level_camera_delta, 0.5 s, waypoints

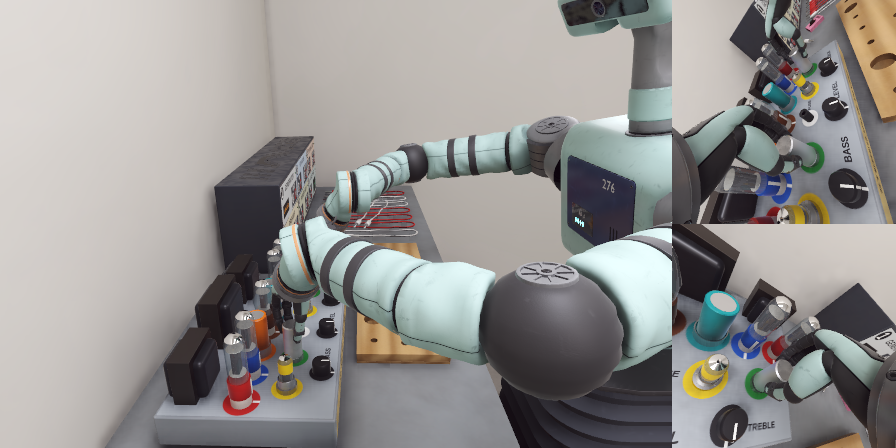R -71 386 779, -4 100 -4, -83 -1 56, 27, tips 12 18 104, 17 57 105, 3 56 105. L -82 385 568, -2 100 2, 52 3 -85, 23, tips 13 -21 105, 18 -57 105, 3 -56 105. Base. Camera 494, -1 35 94, 100 3 0

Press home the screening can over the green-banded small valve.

R500500500500500500511t500496500i500507500m500508500 L500501500500500500485t501492498i500505499m500504499 B500500500
